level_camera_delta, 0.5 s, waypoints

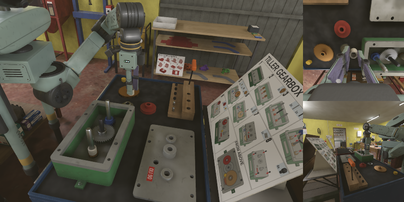R -56 352 574, 0 100 0, -17 0 -99, 21. Base. Camera 480, 3 58 81, 100 -6 0

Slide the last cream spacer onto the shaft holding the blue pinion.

R430460411499500501479 B500500500
